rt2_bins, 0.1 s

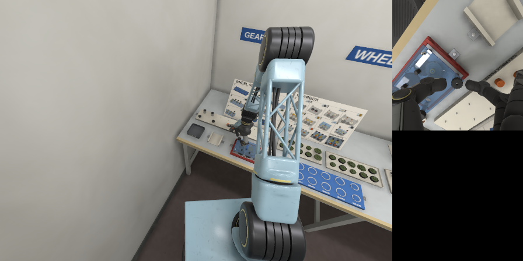R 645 -138 37, 2 0 -100, 98 22 2, 37, tips 0 -34 158, 30 125 157, 0 26 160, -30 122 160. Base. Camera 16 199 931, 63 -3 -78, -5 -100 0

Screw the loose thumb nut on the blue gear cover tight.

0 128 129 127 128 127 159 205 128 130 128 128 128 128 128 127 128 128 128 128 128 128 128
